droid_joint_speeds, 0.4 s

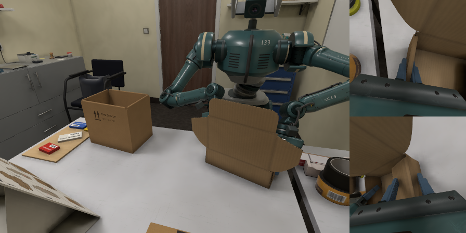R joints 31 30 -51 122 -163 85 -92, 465 -88 68, 63 17 -76, -30 -85 -44, 50. L joints 82 37 -106 102 49 -53 63, 536 108 36, 51 -17 -84, -33 -94 -1, 9. Torso joints 316. Base. Camera 1105 -47 478, -86 -28 -43, -30 95 -2

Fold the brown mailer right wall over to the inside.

[0.25, -0.13, -0.27, -0.19, 0.00, 0.40, -0.06, 0.71, 0.00, 0.00, 0.00, 0.00, 0.00, 0.00, 0.00, 0.96, 0.001, 0.000, 0.000, 0.000]
